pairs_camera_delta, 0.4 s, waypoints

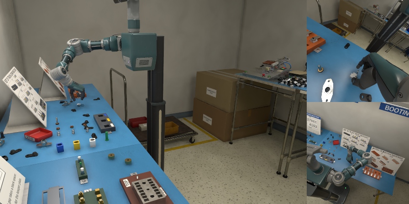R -488 -21 1499, -12 86 50, 89 -13 44, 19, tips 15 23 124, 15 71 125, 6 43 74, -10 41 66, -22 39 59. Base. Camera 1389, 1 -95 -30

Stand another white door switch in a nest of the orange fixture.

position x=+0 y=+33 z=+10 rotation rx=-0.2 ry=+3.3 rz=+1.1 grip=-1 thumb thumb_x=+0 thumb_y=+1 thumb_z=+0 index index_x=+0 index_y=+0 index_z=+0 middle middle_x=+0 middle_y=+0 middle_z=-1 ring ring_x=+0 ring_y=+0 ring_z=+0 little little_x=+0 little_y=+0 little_z=+0 | base forward=+0 left=+0 turn_left=+0.0
